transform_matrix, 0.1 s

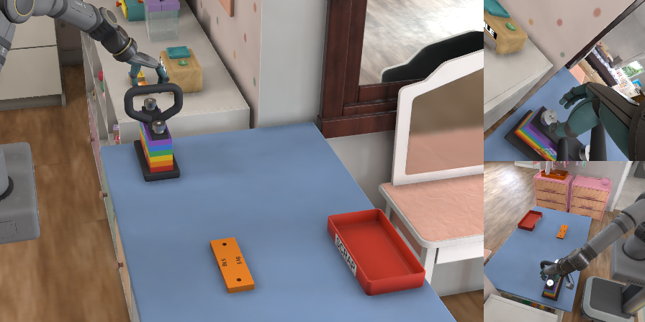R 478 334 180, 0 0 -100, 100 -1 0, 38, tips 13 15 104, 20 65 105, 5 66 105. Base. Camera 202 -1485 1081, 24 82 -52, 96 -27 2
matrix: 0.009 1.000 0.002 0.478 1.000 -0.009 -0.001 0.334 -0.001 0.002 -1.000 0.180; gripper: 0.038; thumb: 0.013 0.015 0.104; index: 0.020 0.065 0.105; middle: 0.005 0.066 0.105
base: 0.000 0.000 0.000

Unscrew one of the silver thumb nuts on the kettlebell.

gripper: 0.045; thumb: 0.013 0.010 0.104; index: 0.020 0.068 0.105; middle: 0.005 0.069 0.105
